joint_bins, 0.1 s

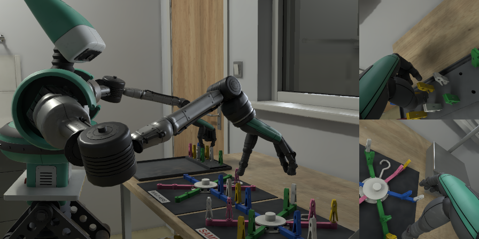R joints 62 65 -46 111 -120 79 -142, 524 -285 186, 0 0 -100, 100 0 0, 96, tips 15 -12 123, 21 106 124, 4 106 125, -13 107 122, -28 104 102. L joints 104 71 -119 62 97 -38 8, 563 592 76, 0 0 -100, -96 -28 0, 13, tips 15 -27 124, 15 -67 126, 6 -43 74, -10 -41 66, -22 -39 59. Torso joints 301. Base. Camera 187 -1243 441, 14 98 -13, 99 -14 -2

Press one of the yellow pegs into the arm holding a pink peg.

128 128 128 128 128 128 128 255 128 128 128 128 128 128 128 128 128 128 128 128 128 128 128 128 128 128 128 128 128 128 36 128 128 128 128 128 128 128 128 128 128 128 128 128 128 128 128 128 128 128
